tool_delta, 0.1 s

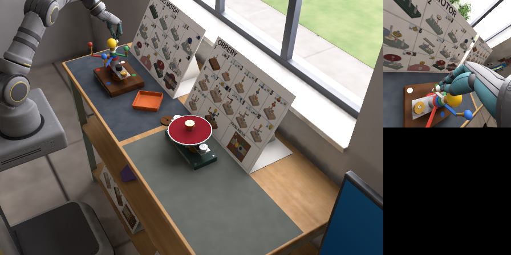R -308 867 1529, 0 100 0, 96 0 -29, 0, tips 13 37 104, 20 41 105, 5 42 105. Base. Camera 1043, 0 66 75, 100 0 0

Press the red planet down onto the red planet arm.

R497501488t501498500i501505501m500506500 B500500500
